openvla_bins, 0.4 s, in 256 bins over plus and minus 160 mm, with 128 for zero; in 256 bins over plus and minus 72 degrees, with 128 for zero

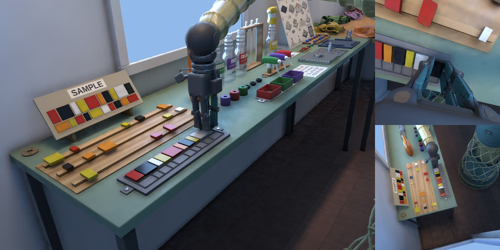R 53 -12 891, 7 90 43, 64 -37 68, 25. Camera 414, -7 -90 -43

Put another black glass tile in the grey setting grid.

128 133 130 128 128 128 79
